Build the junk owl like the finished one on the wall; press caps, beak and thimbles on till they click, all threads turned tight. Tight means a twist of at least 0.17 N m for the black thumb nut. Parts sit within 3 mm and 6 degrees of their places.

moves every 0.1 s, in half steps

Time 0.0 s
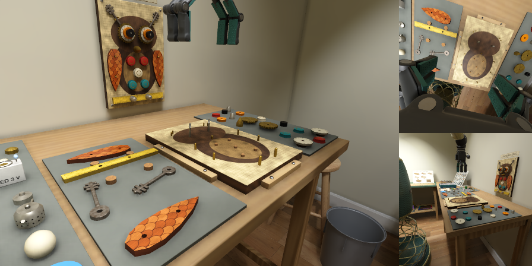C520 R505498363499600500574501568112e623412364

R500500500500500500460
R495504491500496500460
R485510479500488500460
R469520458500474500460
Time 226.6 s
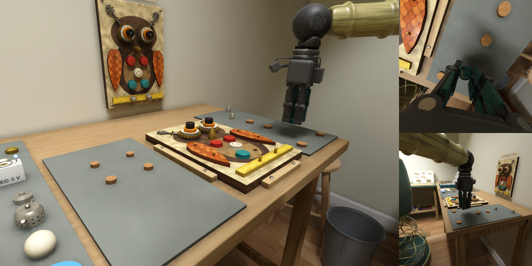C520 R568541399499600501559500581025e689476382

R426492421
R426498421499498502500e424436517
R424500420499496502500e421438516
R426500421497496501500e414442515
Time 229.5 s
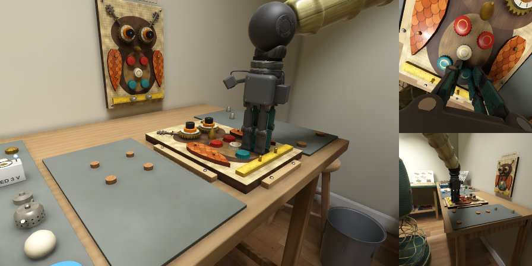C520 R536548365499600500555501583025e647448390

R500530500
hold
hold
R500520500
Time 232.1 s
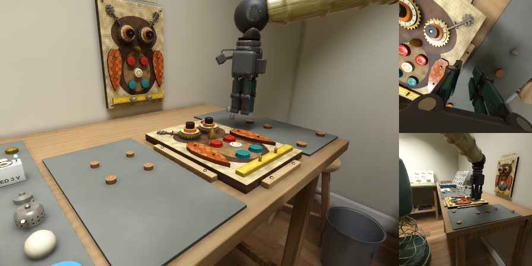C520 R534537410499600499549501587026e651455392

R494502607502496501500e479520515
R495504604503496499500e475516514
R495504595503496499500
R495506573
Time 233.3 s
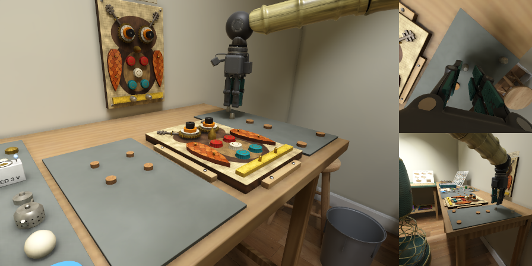C520 R533541441499600500546501589026e642460396

R501500498500498500500
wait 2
R498498499
hold
R498502499
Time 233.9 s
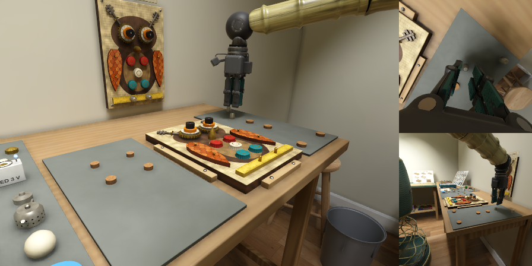C520 R533541441499600500545501589026e642460396

R501514498
R501528498e500514506
R500538500e499518508
R500540500500502500500e497516507
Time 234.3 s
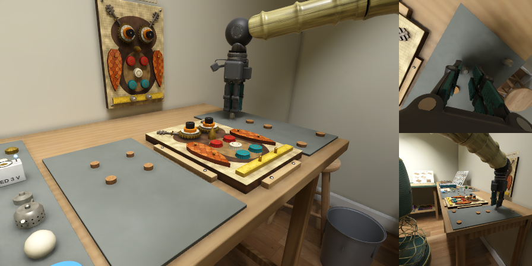C520 R533546441499600500545501589026e642462397

R500532500
R501520498
hold
hold
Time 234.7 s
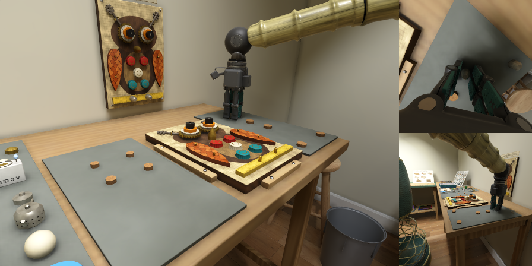C520 R533551441499600500546501589026e642464398

R498498499502500501474
hold
hold
hold
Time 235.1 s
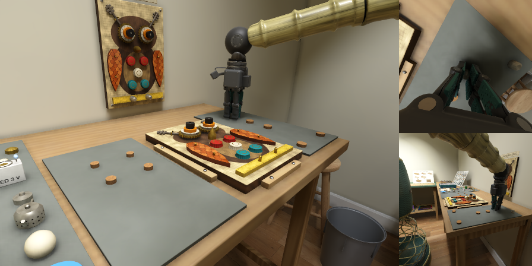C520 R533551441499600500546500589013e642463398

hold
hold
R501482498
R500462494
R500446468
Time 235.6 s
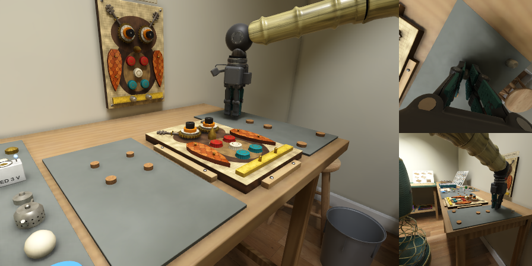C520 R533547441499600500546500589013e643462397

R500444435e523478485
R500456414e527482485
R500474401e523482485
R501488395e520484488
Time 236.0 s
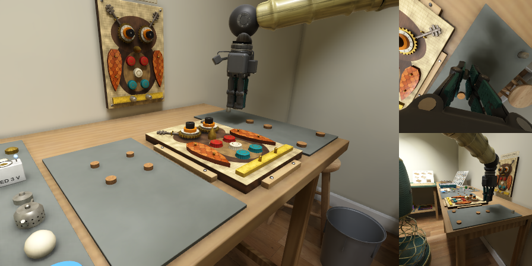C520 R533538424499600501546499589013e648457394

R501496395e517486490
R501500395e513486490
R502500393e508486490
R502500393e501486492
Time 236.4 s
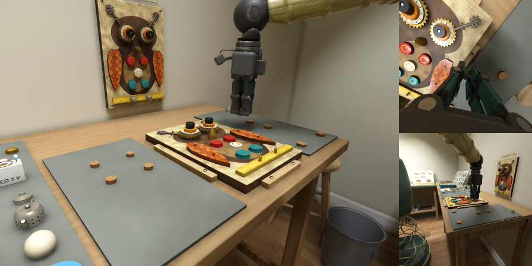C520 R533537401499600501546499589013e651454391

R502500393e497484492
R501502395e495480491
R499500394e488478491
R500500392e480478492
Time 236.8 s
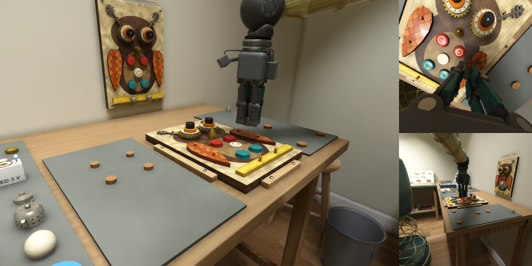C520 R534538378499600501546499589013e650449389

R501502395
R500504401
R500504408
R499506426e474484496
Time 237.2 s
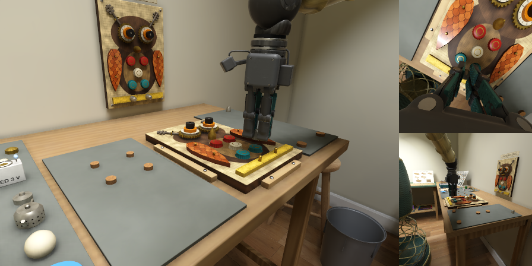C520 R534538359499600501546499589013e644442387

R499508448
R501510470
R500508483
R500506489
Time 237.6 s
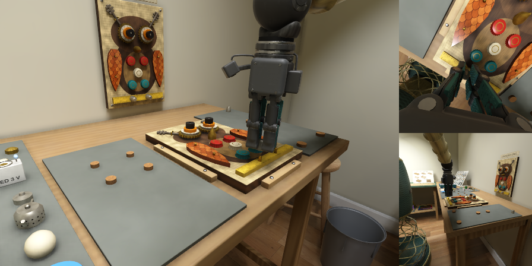C520 R534540349499600500546500589013e641441387

R500506496
hold
hold
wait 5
R501506498
